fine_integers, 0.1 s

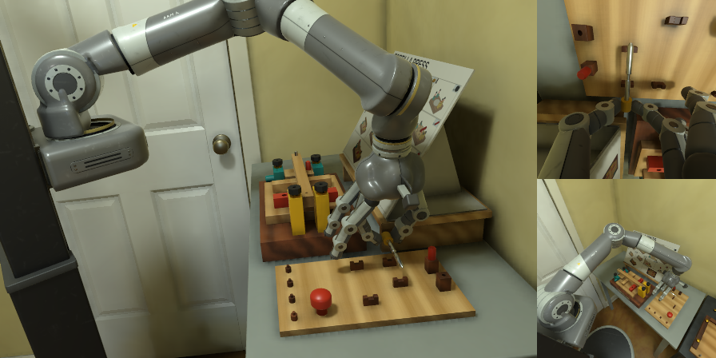R 431 -479 67, 11 17 -98, -83 56 0, 13, tips 0 -20 176, 30 97 175, 0 16 178, -30 98 175. Base. Camera -100 -926 461, 51 78 -36, 81 -58 -11
43147,-47854,6739,-13849,26161,1393,1292,0,-1997,17567,3034,9741,17475,0,1625,17799,-3034,9841,17483,0,0,0

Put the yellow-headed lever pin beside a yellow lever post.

42988,-47594,11223,-14080,26046,1419,34,0,-1397,17367,3034,9752,17466,0,789,17486,-3034,9804,17501,11,0,-1
